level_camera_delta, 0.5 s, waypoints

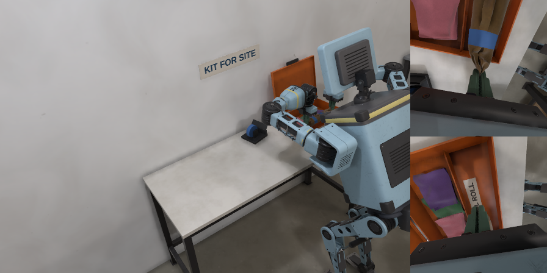R 641 1069 1709, 0 100 0, 53 0 -85, 3. L 455 1070 1590, -1 100 1, 51 1 -86, 3. Base. Camera 1213, -7 56 82, 99 13 0

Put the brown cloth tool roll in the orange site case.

R557520537 L558519535500500500501 B500500500
